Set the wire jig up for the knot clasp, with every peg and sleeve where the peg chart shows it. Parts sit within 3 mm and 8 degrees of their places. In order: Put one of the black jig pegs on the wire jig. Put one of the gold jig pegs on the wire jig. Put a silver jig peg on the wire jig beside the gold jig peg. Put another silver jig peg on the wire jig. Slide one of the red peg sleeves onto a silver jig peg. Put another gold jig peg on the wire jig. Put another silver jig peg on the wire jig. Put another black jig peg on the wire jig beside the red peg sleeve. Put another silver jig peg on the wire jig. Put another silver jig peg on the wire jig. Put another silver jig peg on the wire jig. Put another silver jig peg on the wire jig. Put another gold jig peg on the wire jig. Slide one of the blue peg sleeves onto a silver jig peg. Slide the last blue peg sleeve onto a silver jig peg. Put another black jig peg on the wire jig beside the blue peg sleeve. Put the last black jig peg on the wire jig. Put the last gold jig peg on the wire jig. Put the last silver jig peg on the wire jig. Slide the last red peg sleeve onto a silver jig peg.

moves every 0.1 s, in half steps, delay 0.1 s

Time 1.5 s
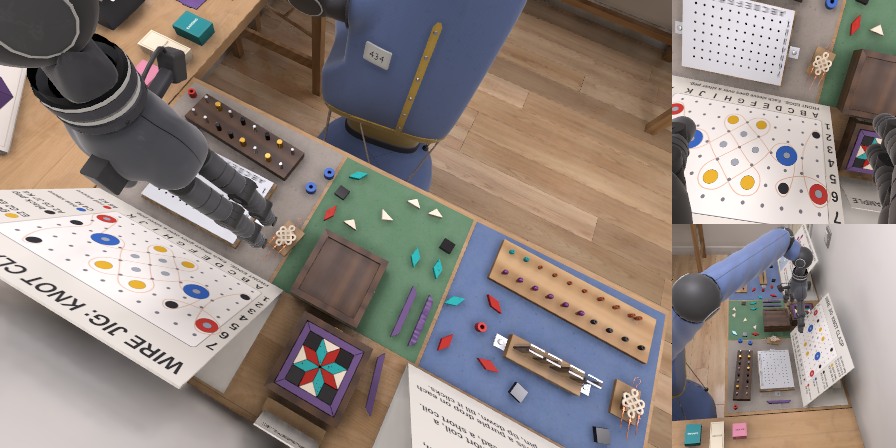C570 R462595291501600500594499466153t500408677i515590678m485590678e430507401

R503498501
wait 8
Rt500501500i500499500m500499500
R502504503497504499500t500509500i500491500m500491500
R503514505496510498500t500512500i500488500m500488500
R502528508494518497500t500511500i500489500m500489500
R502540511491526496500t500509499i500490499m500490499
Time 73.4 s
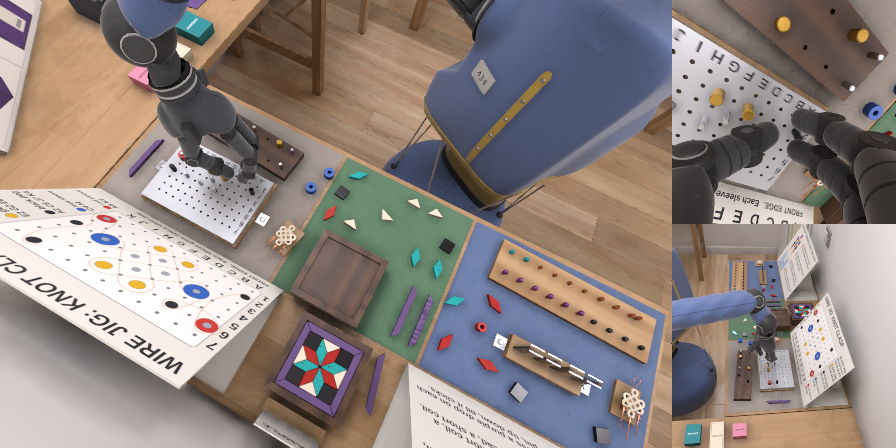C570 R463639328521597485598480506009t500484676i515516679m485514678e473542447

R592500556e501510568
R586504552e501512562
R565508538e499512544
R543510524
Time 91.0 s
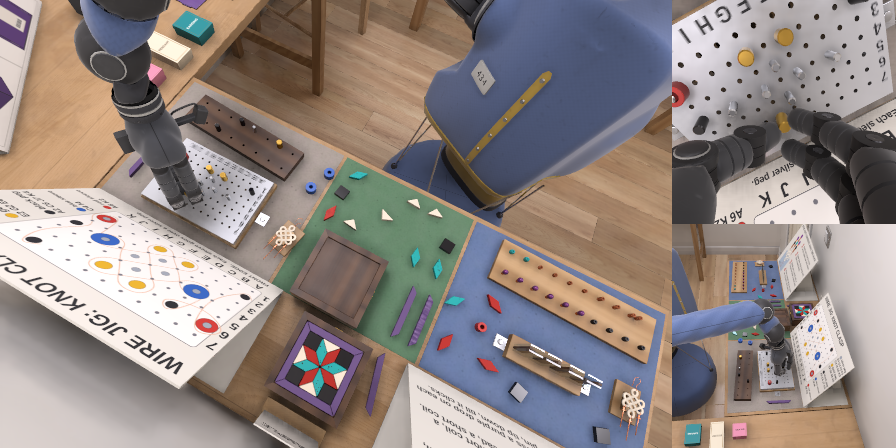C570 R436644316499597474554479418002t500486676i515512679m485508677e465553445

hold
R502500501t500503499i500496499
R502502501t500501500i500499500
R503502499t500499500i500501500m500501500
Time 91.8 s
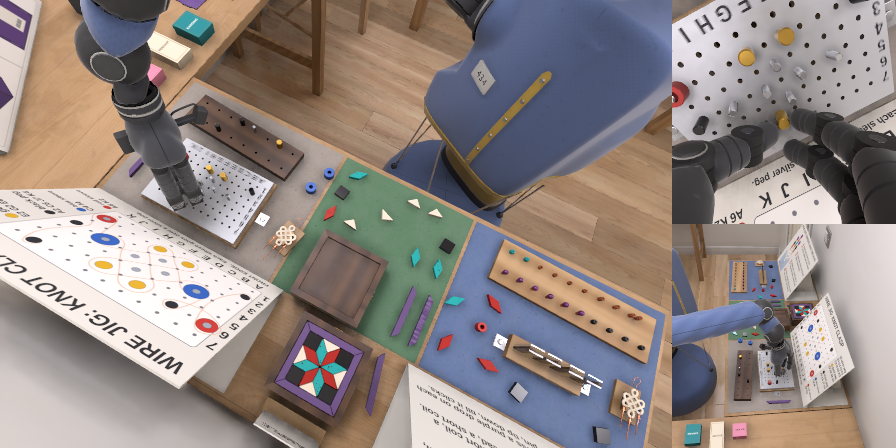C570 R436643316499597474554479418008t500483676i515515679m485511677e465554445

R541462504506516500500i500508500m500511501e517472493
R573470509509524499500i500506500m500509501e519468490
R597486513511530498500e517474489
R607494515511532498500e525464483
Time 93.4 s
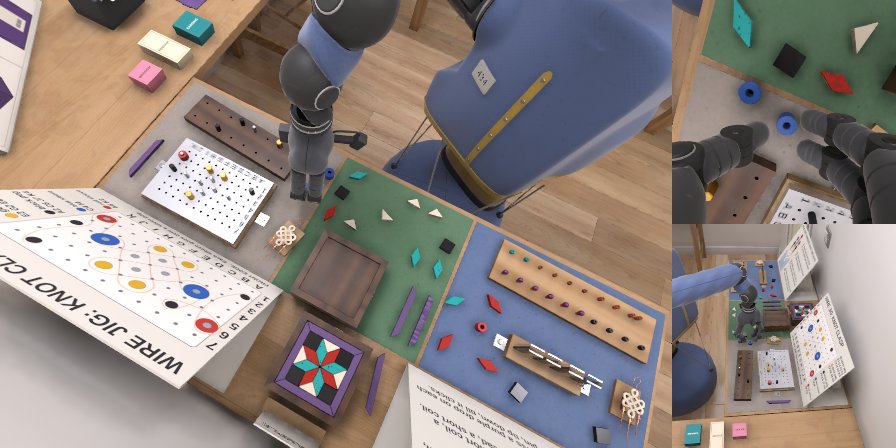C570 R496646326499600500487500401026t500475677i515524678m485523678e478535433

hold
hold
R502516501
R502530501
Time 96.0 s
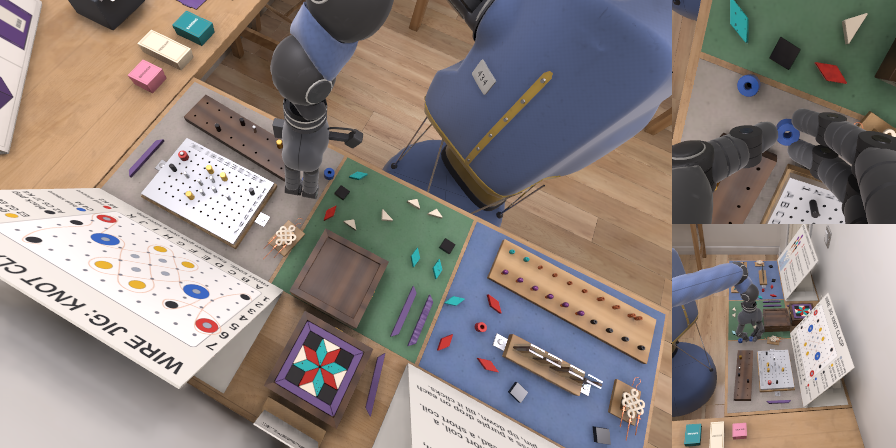C570 R492642325500600499481499402010t500483676i515516678m485515678e479534434

R396486476499524502500e504498478
R392498476501524503500e489516471
R397502478501524503500e486520467
R416504480499520502500e487520472
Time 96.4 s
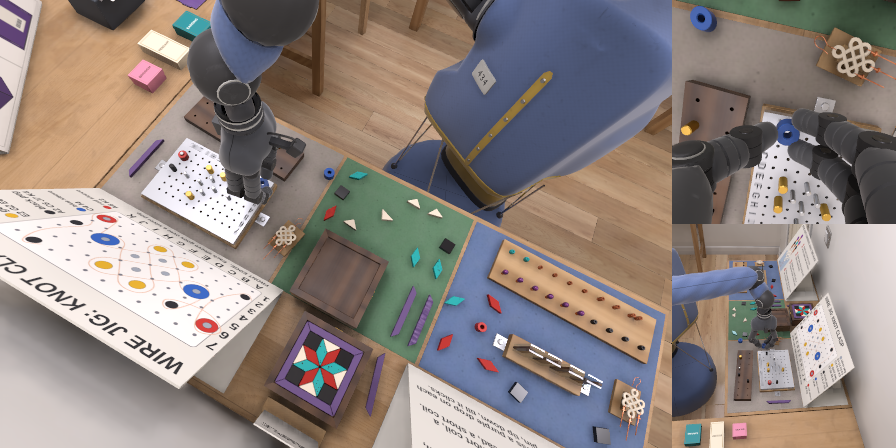C570 R471639320501600500464500407010t500483676i515516678m485515678e482532429

R446510485499514502500
R473512492
hold
R501498498499502502500
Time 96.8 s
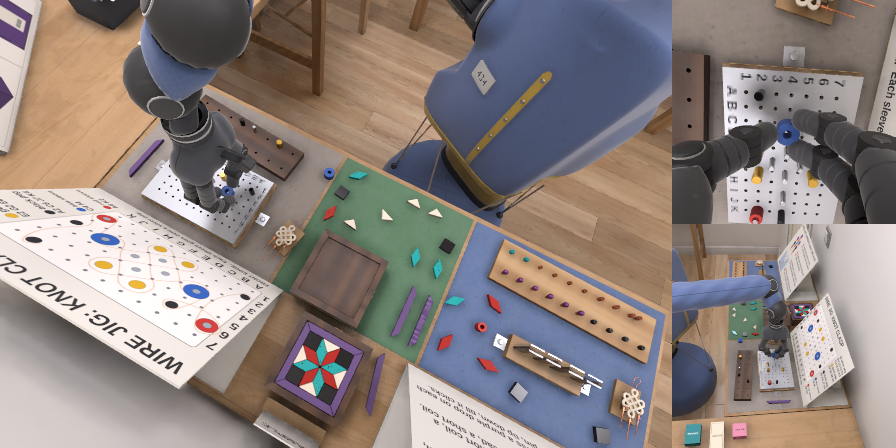C570 R457641317501600500454500411010t500483676i515516678m485515678e479535425

R503498499499502502500
hold
hold
R503500499
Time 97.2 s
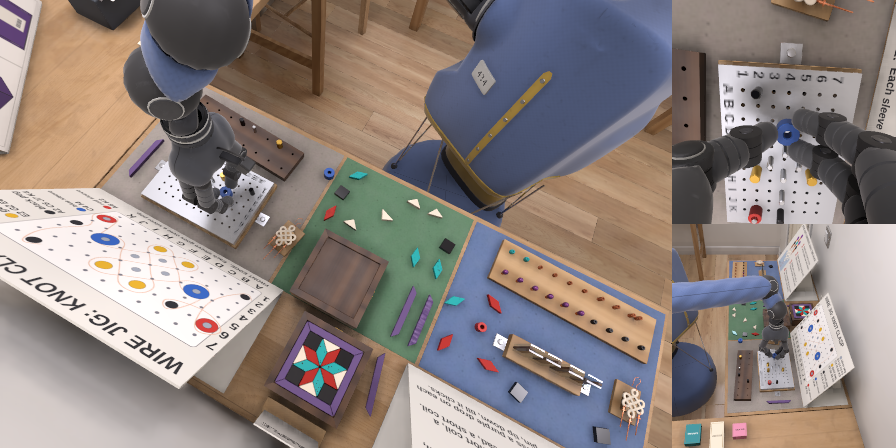C570 R457641317500600499453500411010t500483676i515516678m485515678e479536425

R503502499
R503504499
R503508499
R503514499
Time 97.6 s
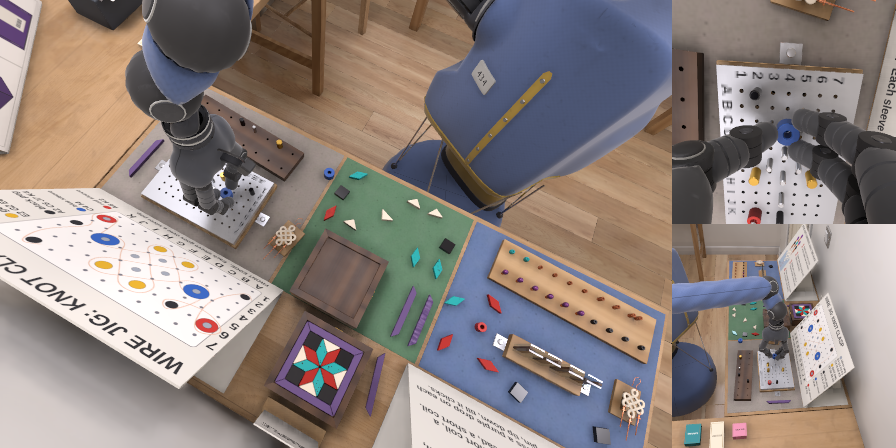C570 R457642317500600499454499411010t500483676i515516678m485515678e479537425

R502516501
R502512501
R503506499
hold
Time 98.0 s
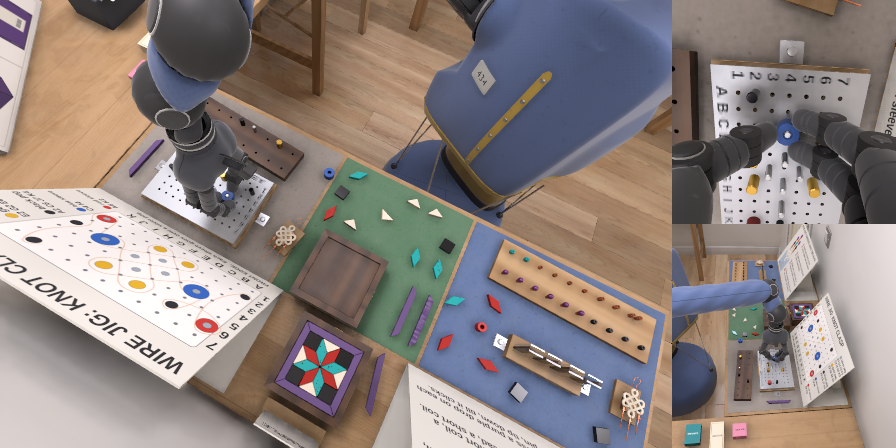C570 R457645317500600499453500412010t500483676i515516678m485515678e477538425

hold
hold
R502500501t500506498m500496499
Rt500503499i500497499m500498499
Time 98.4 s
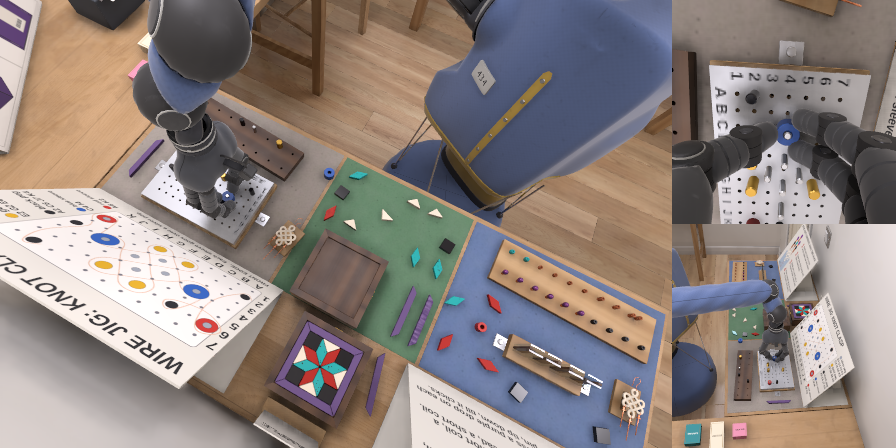C570 R457646317500600499453499411010t500483676i515516678m485515678e477538425

R503498499t500499500i500501500m500501500
R503492499t500498500i500502500m500502500
R503484499t500497500i500503500m500503500
R506474500t500496500i500504500m500504500
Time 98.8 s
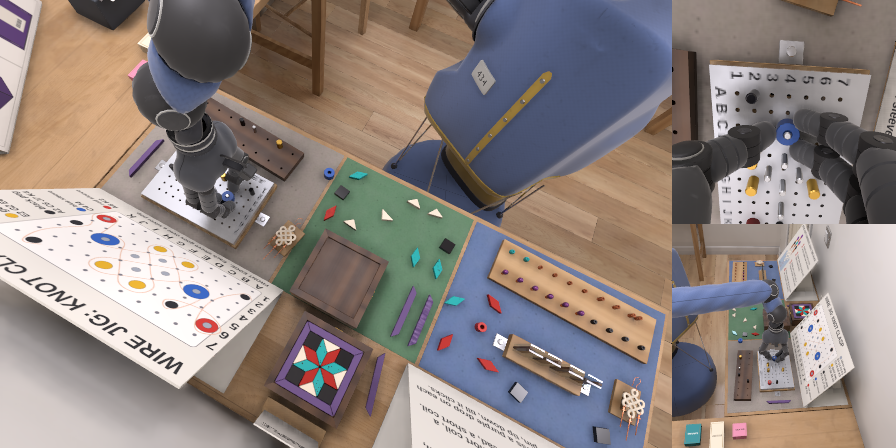C570 R457645317500600499454499411014t500481676i515518678m485516678e477538425

R521464506500502500500t500494500i500506500m500506500e515480505
R538456513t500496500i500504500
R568464522502504501500m500504500
R595480532502506501500
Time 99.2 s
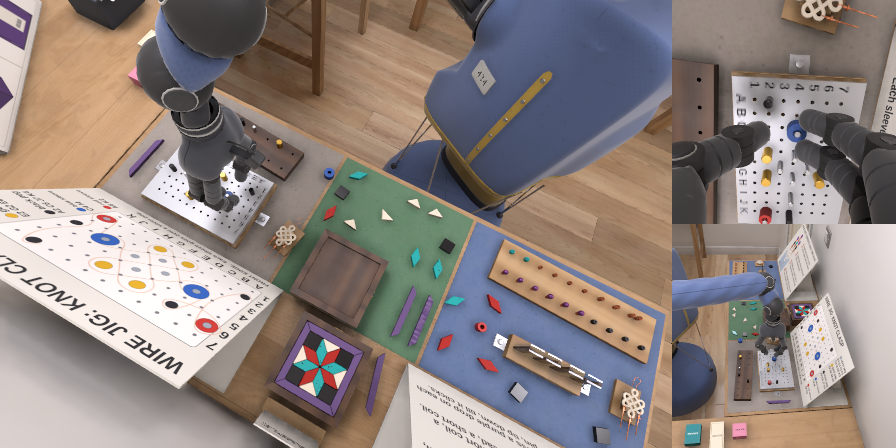C570 R462638319500600499452499412024t500476677i515523678m485522678e480534427

R606492536500506500500e504492542
R608496536500506500500e505492540
R611498535501506498500e503494533
R608504536501506496500e499498527
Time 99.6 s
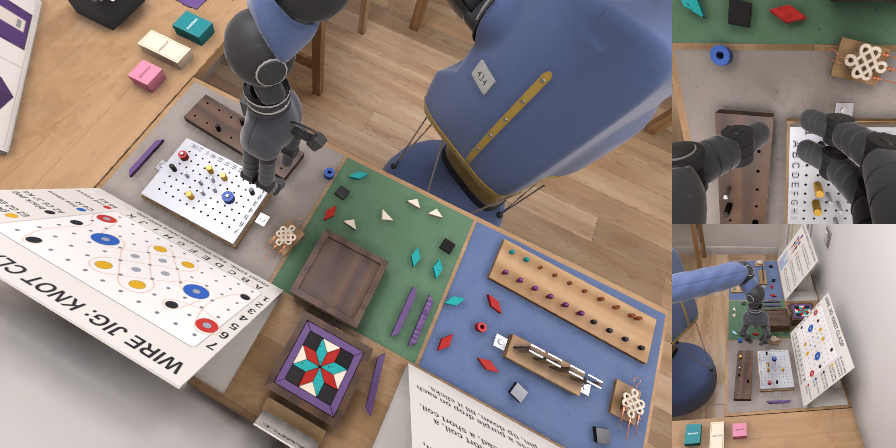C570 R484637327498600499448499414025t500476677i515523678m485523678e482531436

R600518534501504496500e493506521
R587532529501504498500e486514510
R555538518501504498500e483520500
R527538508e480522495
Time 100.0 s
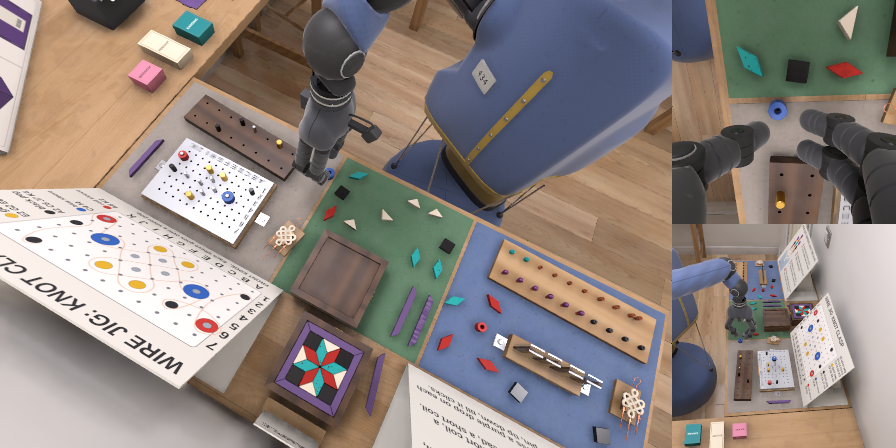C570 R504642334498600500445499416025t500476677i515523678m485523678e482531440

R510524501
hold
hold
hold
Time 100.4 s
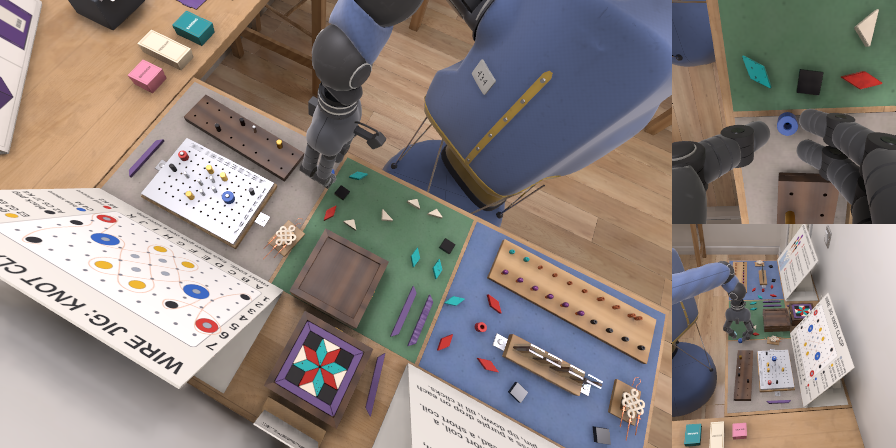C570 R505646335500600500445500417025t500476677i515523678m485523678e480533439

R501514498
R501530498
R503530499
R503518499
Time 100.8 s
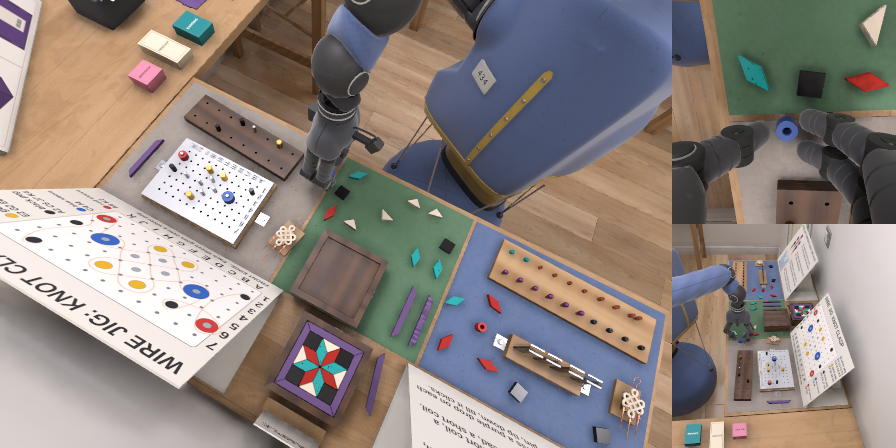C570 R505650334500600500445500417025t500476677i515523678m485523678e478535438

hold
R502500501
hold
hold
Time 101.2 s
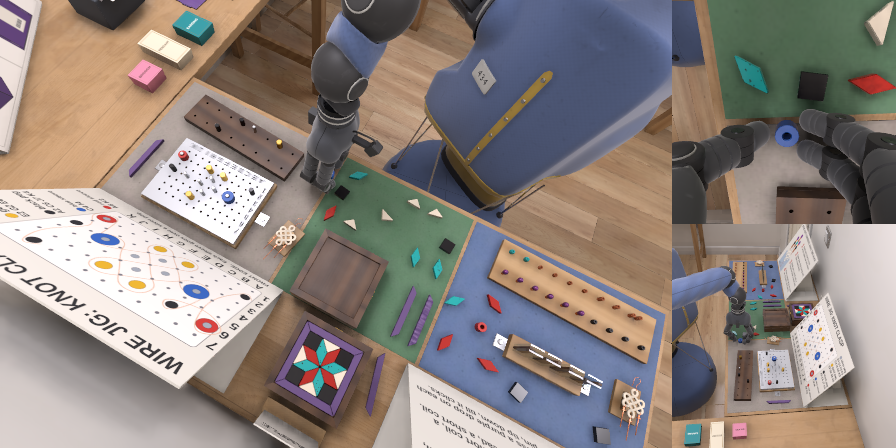C570 R505652334500600500445500417025t500476676i515523678m485523678e477537437

Rt500505500i500495500m500495500
hold
Ri500495500
Rt500505500i500495500m500495500
Rt500505500i500495500m500495500
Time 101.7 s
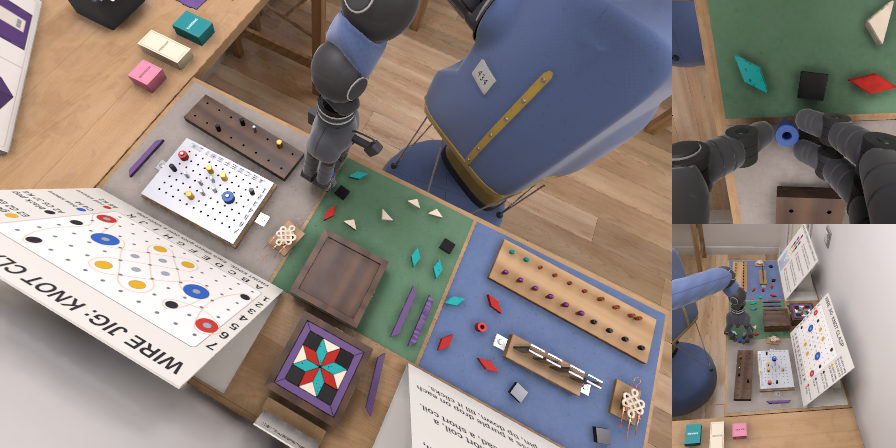C570 R505652334500600500445500417017t500480676i515519678m485519678e477537437

Ri500495500m500495500
Rt500501499i500499499m500499499
Rt500504498i500497498m500498498
Rt500507497i500495498m500496498
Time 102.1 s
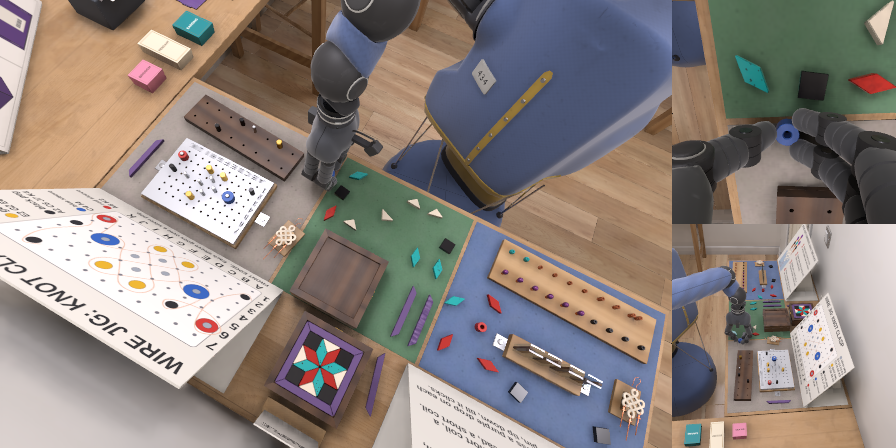C570 R505652334500600500445500417012t500482677i515516679m485516678e477537437

Rt500508497i500494498m500495498
R503492499
R503480499
R500464500500502500500e512484513
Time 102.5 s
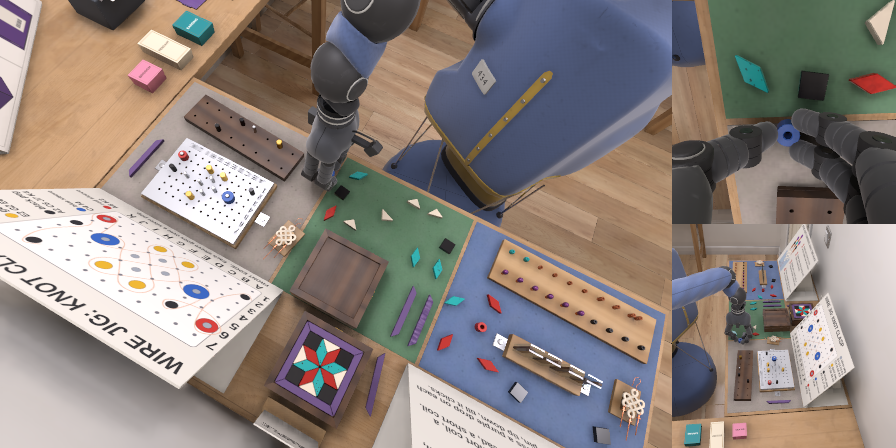C570 R505652334500600500445500417011t500483676i515516678m485516677e477537437

R498452499e518478515
R480446497e517482517
R447444494500502500500e515486518
R420454493e507492515
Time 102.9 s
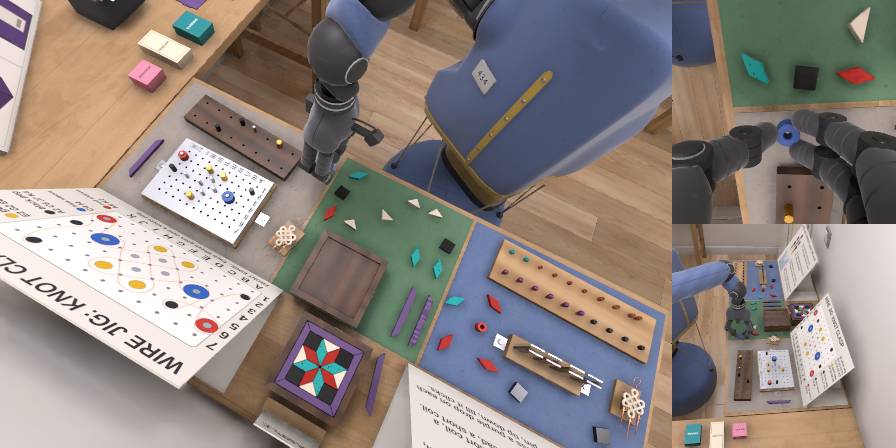C570 R503643334500600500444500417011t500483676i515516678m485516677e481532440

R403474491502502501500e496502505
R395490490501504503500e491510497
R395498490e490512492
R395498490499502502500e491510488
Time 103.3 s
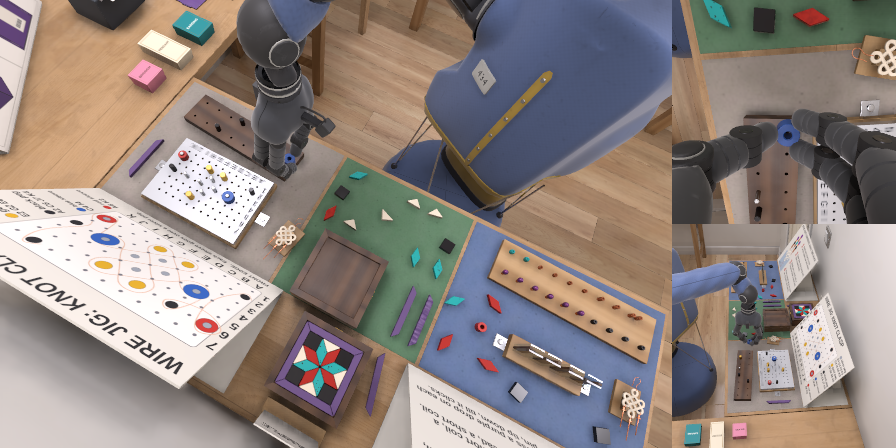C570 R483636332501600500442500418011t500483676i515516678m485516677e481532442

R395498490499504502500e492510482
R395500490e489512477
R395500490501502504500e489514471
R397502491501502504500e488516468
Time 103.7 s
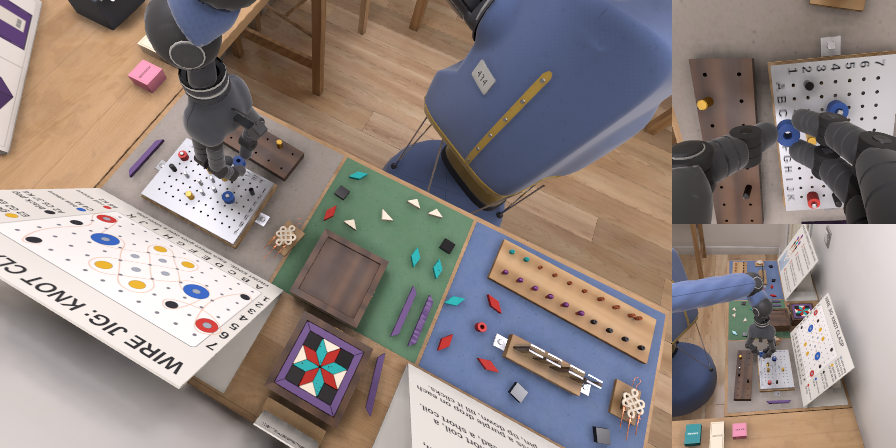C570 R460636330501600499441500420011t500483676i515516678m485516677e479534439

R401506492e487518466
R422514493501502503500e487518470
R451524495e486520480
R478520496499502504500
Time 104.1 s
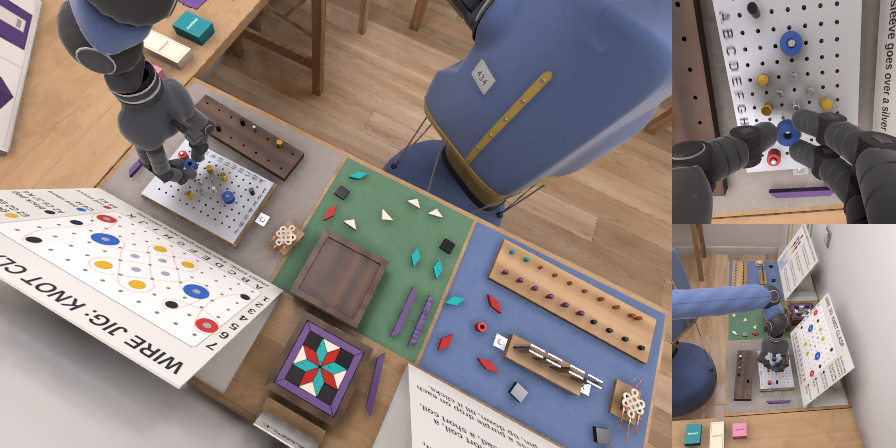C570 R439638328501600500439501420011t500483676i515516678m485516677e477537432

hold
R503500499
hold
hold
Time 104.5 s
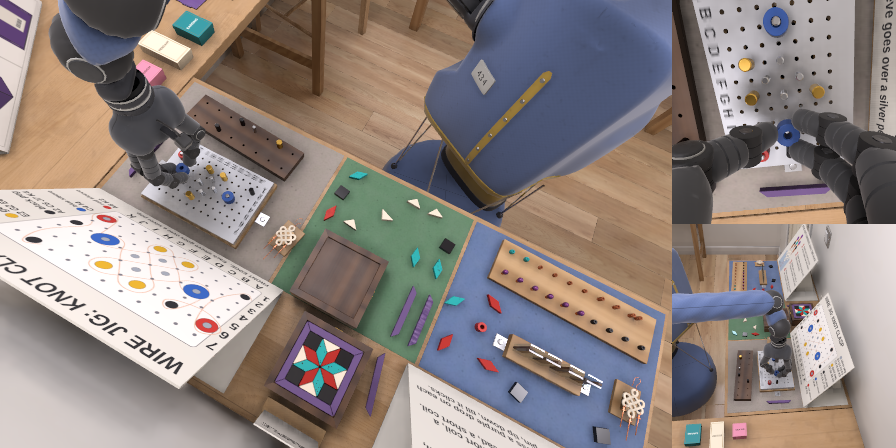C570 R436641328500600499439499421011t500483676i515516678m485516677e476539432

R503500499
R503502499
R503504499
R503506499
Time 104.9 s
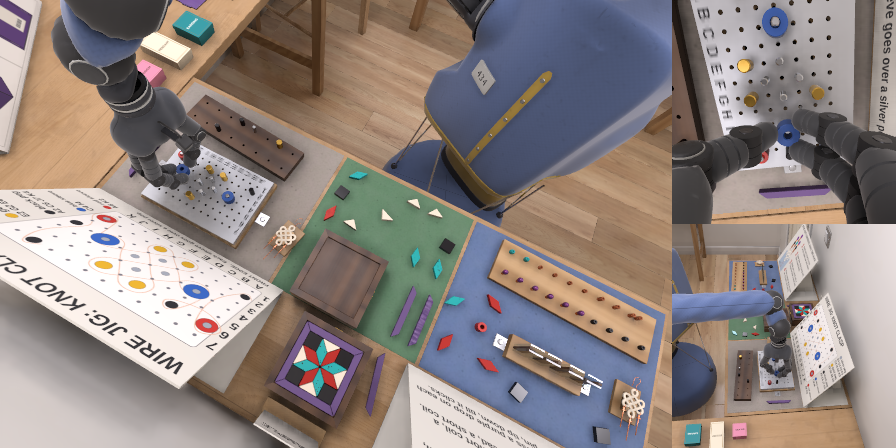C570 R436641328500600499439499421011t500483676i515516678m485516677e475539431

R503510499
R503514499
R503514499
R502510501
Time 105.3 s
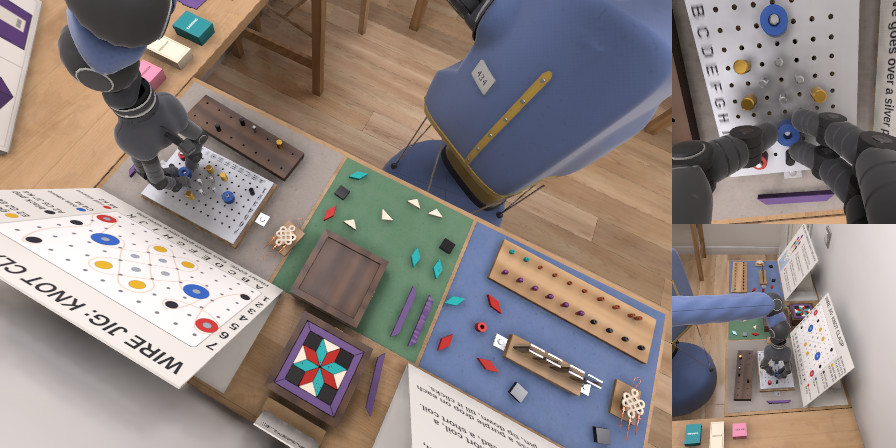C570 R436645328500600499439499421011t500483676i515516678m485516677e474541431

hold
hold
hold
R503500499t500503499i500497499m500498499
Rt500500501i500499500m500499500
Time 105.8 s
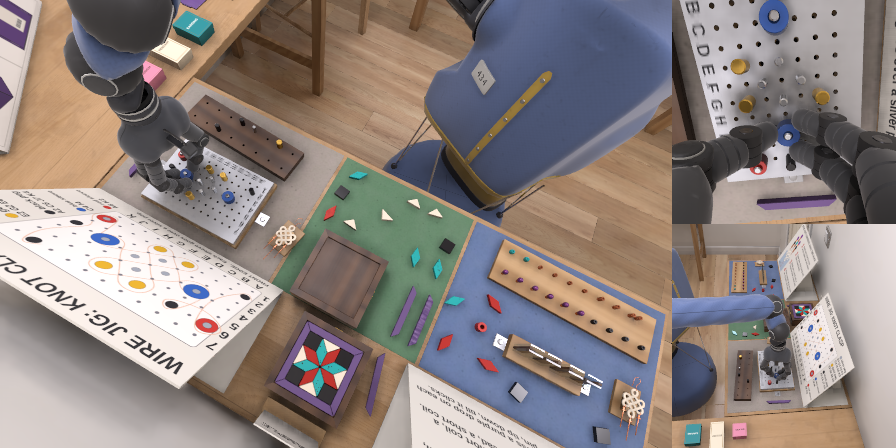C570 R436646328500600499439499421011t500483676i515516678m485516677e473542432

R503498499t500498500i500502500m500502500
R504494499t500497500i500503500m500503500
R504486499t500496500i500504500m500504500
R504478501t500495500i500505500m500505500
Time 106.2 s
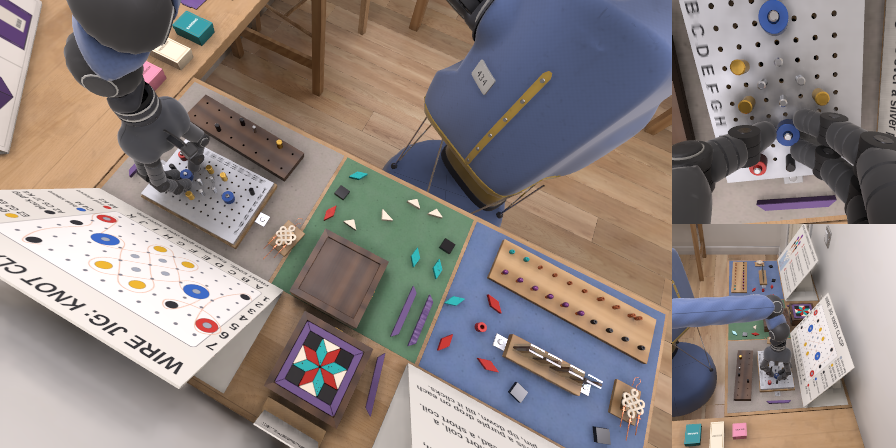C570 R436646328500600499439499421015t500481676i515518678m485518678e474541432

R507472505499496502500
R512470513499492504500t500497500i500503500m500503500e514480515
R524474534497484508500
R538482554496476511500
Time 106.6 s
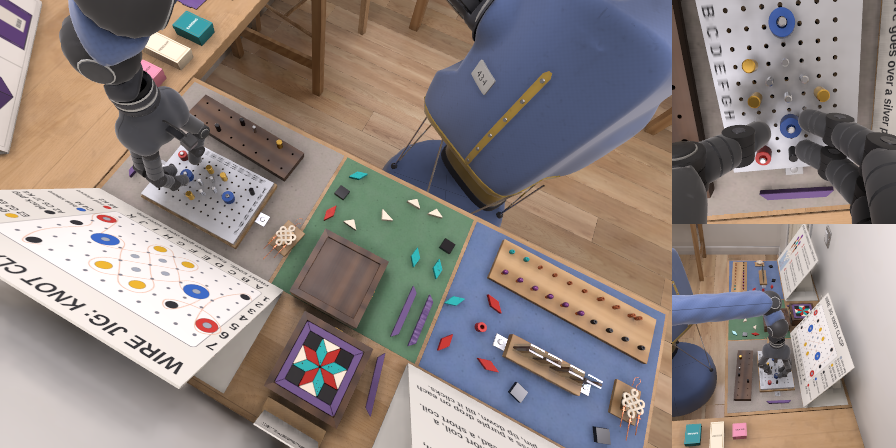C570 R437641329498600499441498419024t500476676i515522678m485522678e476539434

R546490567495470513500
R549494571493468513500e512494604
R548498573493468513500e513500611
R548498573492468512500e514510615
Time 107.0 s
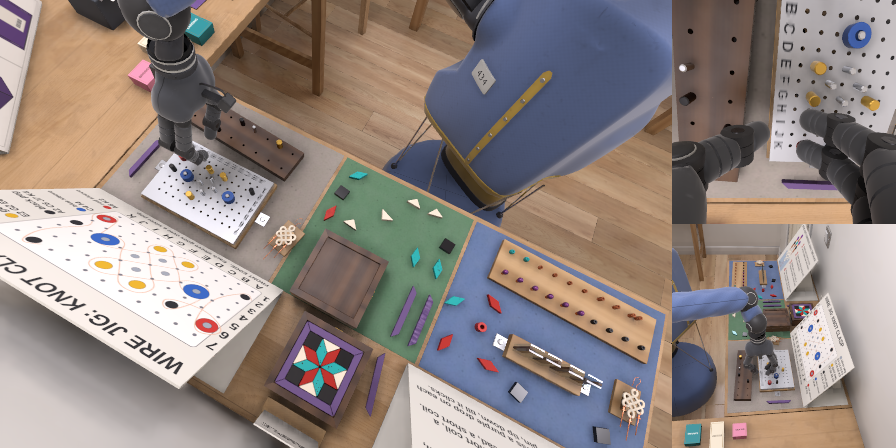C570 R445639343490599493459490409025t500476677i515523678m485523678e479535454

R545500569492470510500e513518613
R543502564492472510500e511524606
R533508546494480506500e506526579
R518510526497486503500
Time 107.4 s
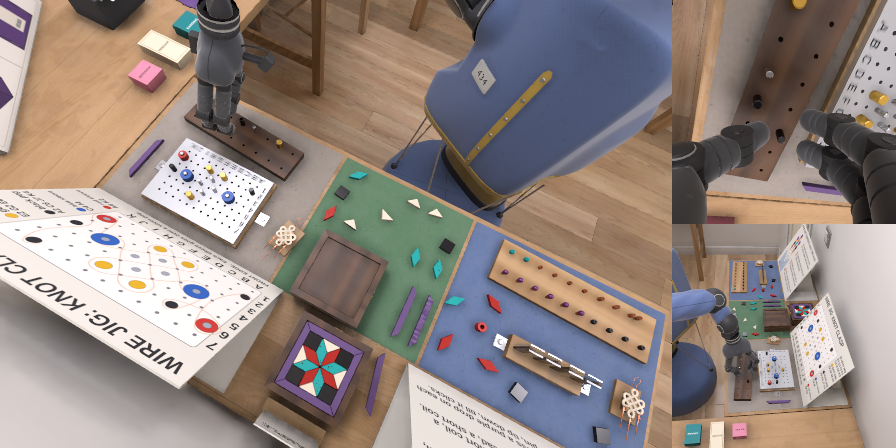C570 R454640358483597484482481403025t500476677i515523678m485523678e482538479

R509506512
R503500503500498500500
R503496499
hold
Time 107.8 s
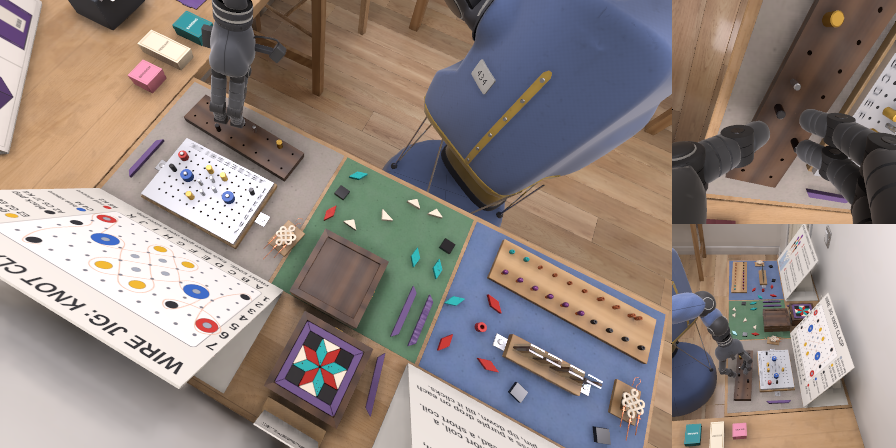C570 R456641361482597481489479403025t500476677i515523678m485523678e482540485

hold
hold
R502498501t500505500i500495500m500496500
R502500501
Rt500505500i500495500
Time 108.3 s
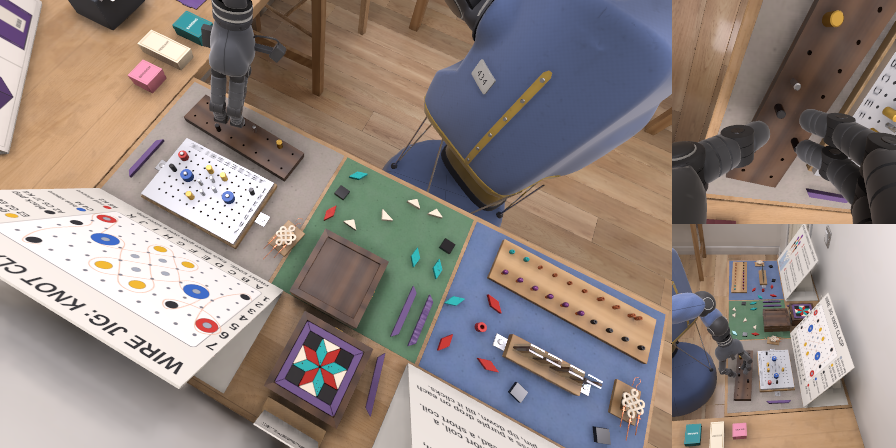C570 R456641361483597481489479403022t500478677i515521678m485521678e482540485

R503500499t500501500i500499500m500499500
R504502499t500503499i500497499m500498500
R504506499t500501500i500498500m500498500
R503514499t500502500m500499500
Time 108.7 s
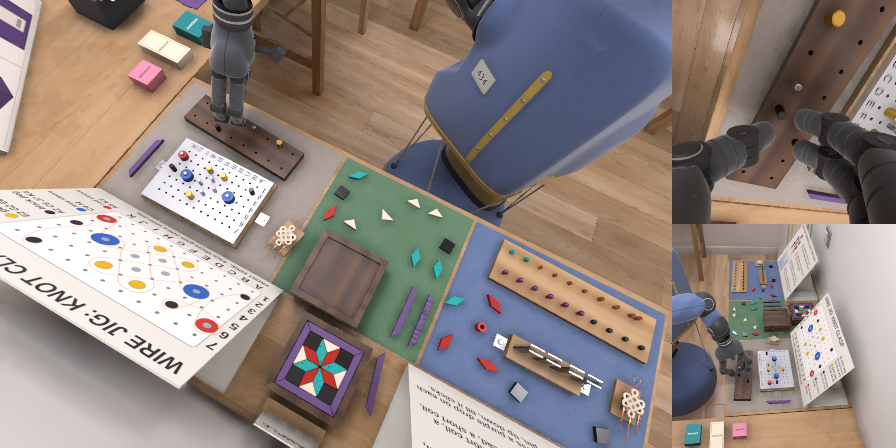C570 R456642361483597481489479403016t500481676i515518678m485519678e482541485

R503522499t500503499i500498499m500498499
R502518501t500500501i500499500m500499500
R502510501t500499500i500500501
Ri500501501
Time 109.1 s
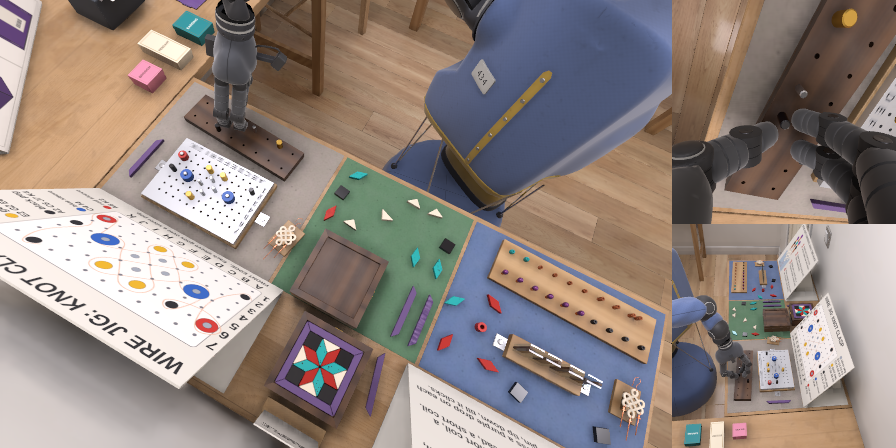C570 R456646361483597481489479403011t500483676i515516677m485517677e480543484

hold
Rt500499501
hold
Rt500502501i500495500m500497501
Rt500504501i500494500m500496501
Rt500505500m500496500
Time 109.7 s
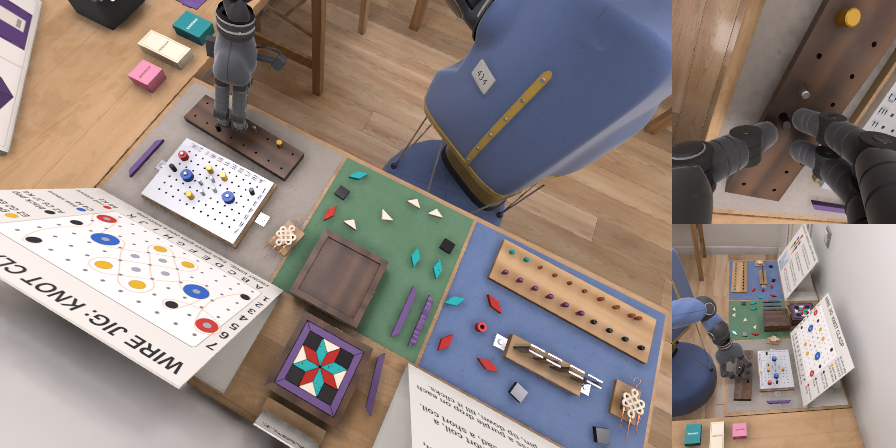C570 R456647362483597481489479403011t500483676i515516678m485517678e480543485

Rt500505500i500494500m500494500
R503496499t500501500i500499500m500494500
R503486499t500499500i500499499
R501474496t500503499i500496498m500499499e509490503
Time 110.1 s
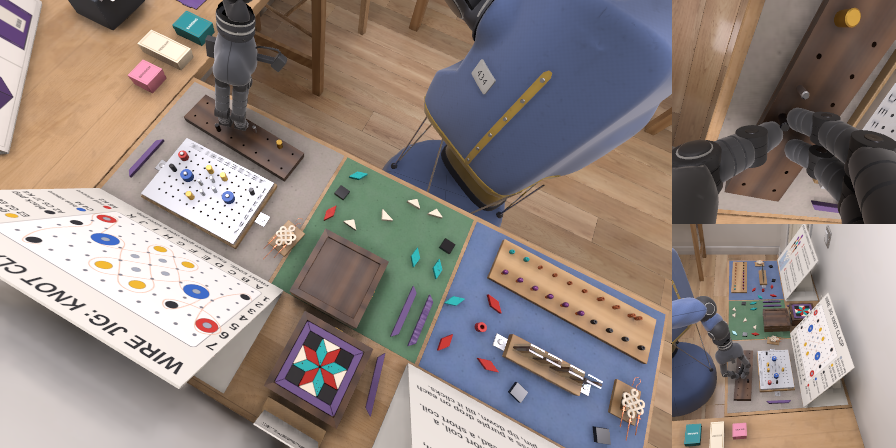C570 R456647362483597481489479403002t500487677i515512679m485511679e480543484

R496466492500494500500t500506498i500494498m500499499
R490464481500488500500
R472470460500478500500m500499499
R455478437500470500500i500494498e486494450
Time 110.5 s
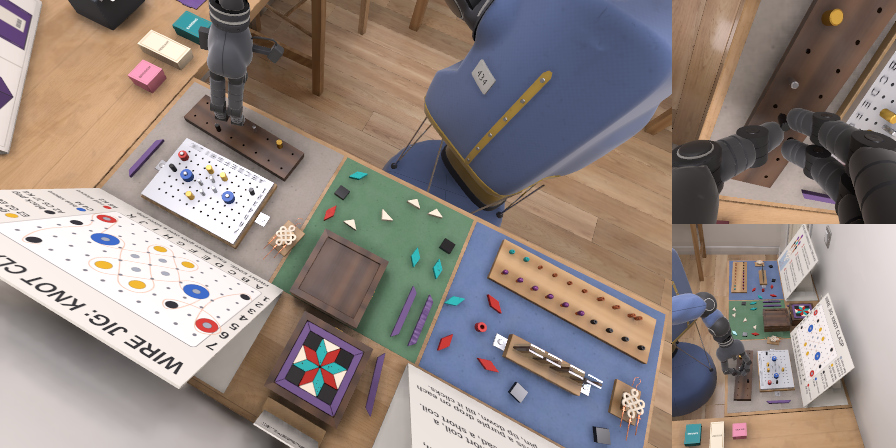C570 R455641360483597480493479403000t500488677i515512679m485509678e482540484

R444488425500466500500e481496436
R441492422499466502500t500503499e476502430
R440496419499466502500e475506427
R442496420499466502500e478508424
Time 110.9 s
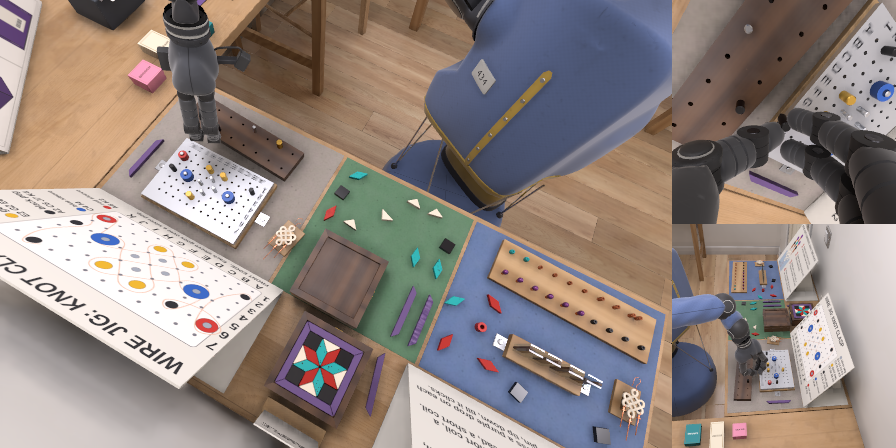C570 R444638345489597477516479404000t500489677i515512679m485508677e479539470

R442498420499464502500e470524423
R441500422497466501500e463536425
R445506427497470501500e469530427
R458512440499474502500
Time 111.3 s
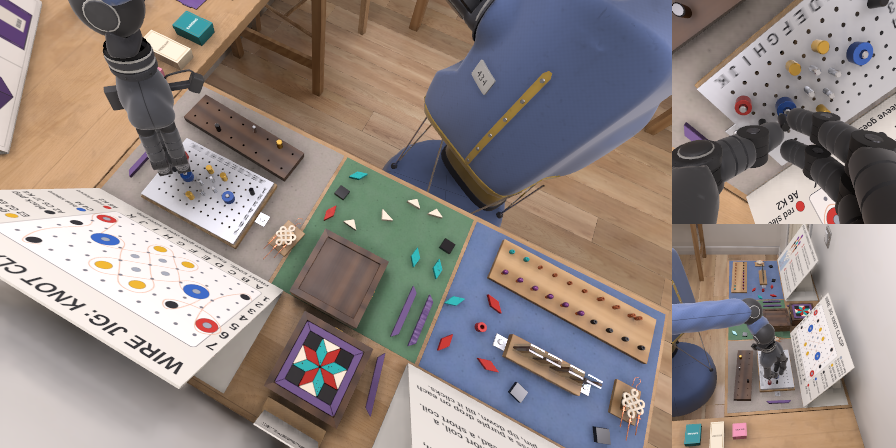C570 R431638327496597475541479411000t500488677i515512679m485508677e473542453

R475516462499480504500
R490518481497490503500
R499512497497496501500
R502504501
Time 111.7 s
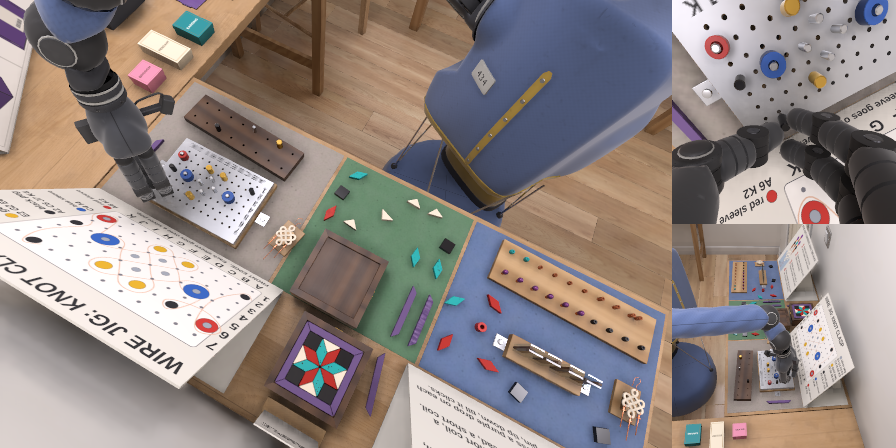C570 R424642318499597474553479418000t500488677i515512679m485508677e470545443

hold
hold
hold
R502498501
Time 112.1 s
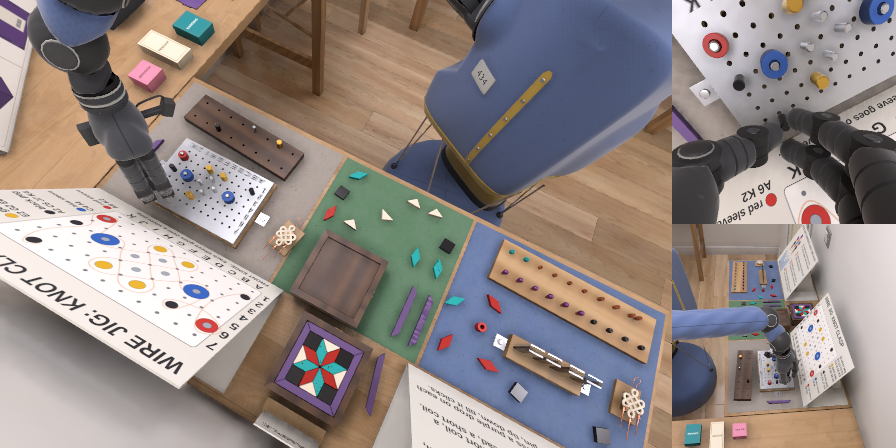C570 R424642318499596474554479419000t500488677i515512679m485508677e470546443

R502500501
R504502501
R504502499
R503502499
hold
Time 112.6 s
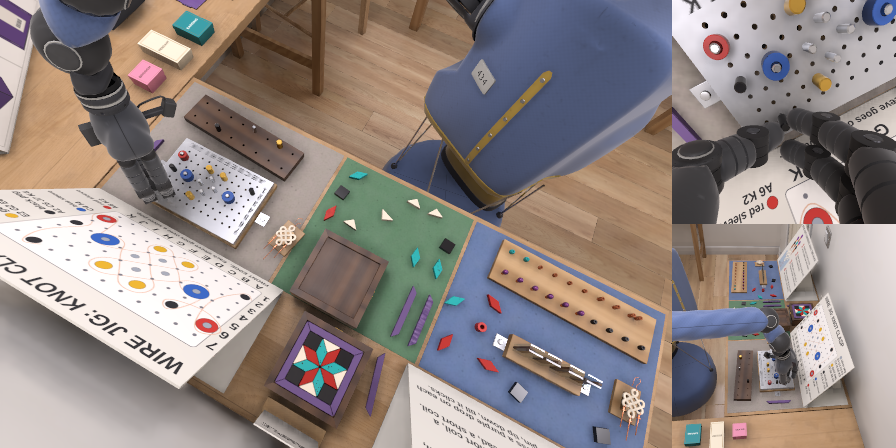C570 R424643318499596474554479419000t500488677i515512679m485508677e469546443

hold
hold
hold
R502500501t500503499i500496498
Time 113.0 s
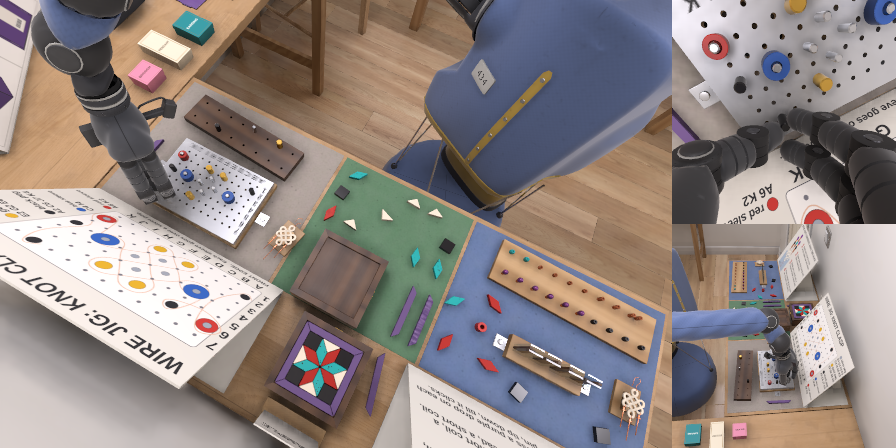C570 R424644318499596474554479419000t500488677i515512679m485508677e469547443

R502502501t500501500i500498500
R503502499t500499500i500501500m500501500
R503498499t500498500i500502500m500503500
R503488499t500496499i500503499m500504500
